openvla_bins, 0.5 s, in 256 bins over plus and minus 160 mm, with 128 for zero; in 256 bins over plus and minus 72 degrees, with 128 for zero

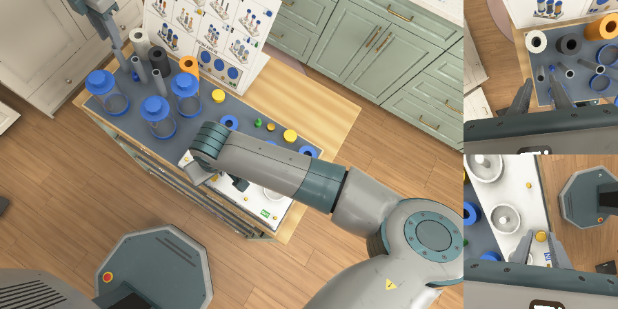R -50 60 734, -6 30 95, -81 54 -22, 36. L -337 -322 740, -5 31 95, 83 54 -13, 40. Base. Camera 785, 5 -30 -95

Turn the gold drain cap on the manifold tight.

128 128 128 128 128 128 0 128 128 128 128 128 128 80 128 128 128
